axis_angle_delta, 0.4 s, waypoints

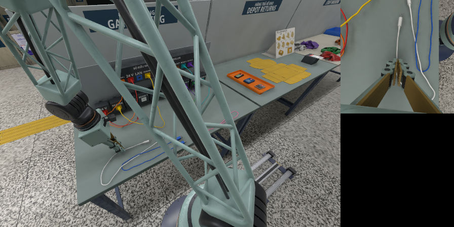R 480 229 32, -3 -22 -98, -99 11 1, 1. Base. Head -29 44. Camera 51 170 630, 62 -35 -70, -48 -88 0

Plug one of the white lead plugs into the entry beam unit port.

position: 0.0 0.0 -0.3; rotation: 0.92 -0.40 0.08 0.8; gripper: 0.0
base: 0.0 0.0 0.0
